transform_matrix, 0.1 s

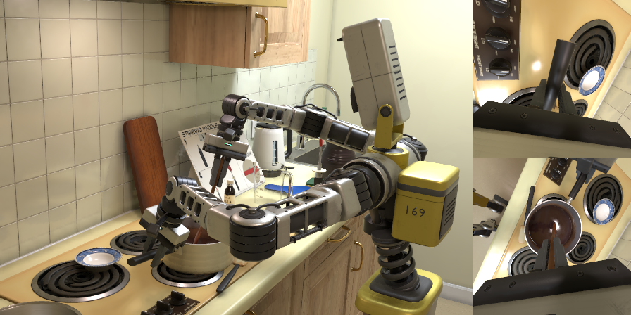R 440 171 237, 8 28 -96, 69 68 26, 9. L 465 402 93, 41 4 -91, 91 2 41, 23. Base. Camera -375 1341 673, 52 -81 -25, -83 -55 4
right matrix: -0.723 0.685 0.084 0.440 0.677 0.680 0.280 0.171 0.134 0.259 -0.956 0.237; gripper: 0.009
left matrix: -0.033 0.910 0.414 0.465 0.999 0.018 0.040 0.402 0.029 0.415 -0.909 0.093; gripper: 0.023
base: 0.000 0.000 0.000

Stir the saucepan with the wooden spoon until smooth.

right matrix: -0.719 0.690 0.085 0.440 0.686 0.685 0.243 0.151 0.109 0.233 -0.966 0.239; gripper: 0.000
left matrix: -0.038 0.909 0.415 0.466 0.999 0.023 0.041 0.402 0.028 0.416 -0.909 0.092; gripper: 0.017
